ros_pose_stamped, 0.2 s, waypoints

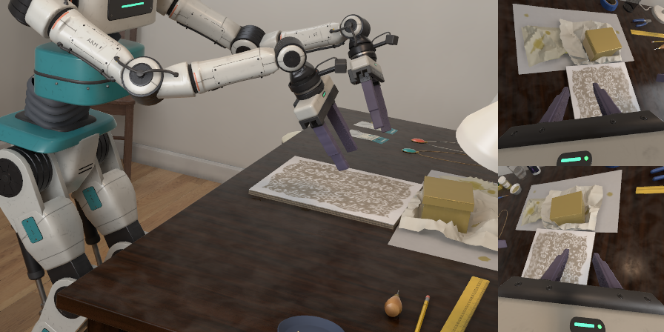R 725 -54 142, 48 32 -82, 6 -94 -33, 60. L 726 245 141, 48 -32 -82, -7 -94 33, 60. Camera 1155 -1714 676, -35 88 -32, 91 39 10
right_pose: {position: {x: 0.7246, y: -0.0536, z: 0.1416}, orientation: {x: -0.953, y: 0.012, z: -0.250, w: 0.172}}
right_gripper: {position: 0.0600}
left_pose: {position: {x: 0.7259, y: 0.2447, z: 0.1410}, orientation: {x: 0.953, y: 0.009, z: 0.249, w: 0.171}}
left_gripper: {position: 0.0600}

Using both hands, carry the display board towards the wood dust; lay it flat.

right_pose: {position: {x: 0.7246, y: -0.0536, z: 0.1236}, orientation: {x: -0.953, y: 0.012, z: -0.249, w: 0.172}}
left_pose: {position: {x: 0.7259, y: 0.2447, z: 0.1230}, orientation: {x: 0.953, y: 0.009, z: 0.248, w: 0.171}}
